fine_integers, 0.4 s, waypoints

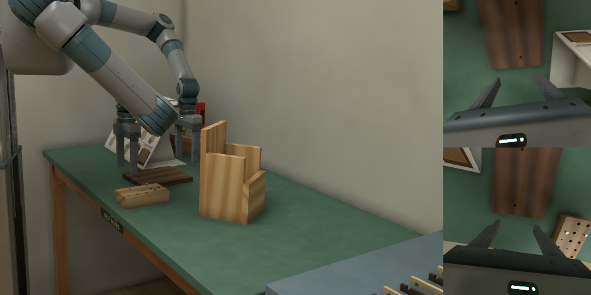R 286 140 65, -1 -1 -100, 44 -90 0, 93. L 505 247 72, -1 0 -100, -49 87 0, 95. Base. Camera 325 -1676 599, 16 96 -25, 99 -15 3
28590,13955,6469,30553,7107,-136,9326,50472,24666,7244,7923,-30331,-6,9478,0,0,0

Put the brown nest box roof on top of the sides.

28592,13955,6486,30551,7107,-136,9326,50571,24758,6425,7074,-30611,86,9478,0,-8,0
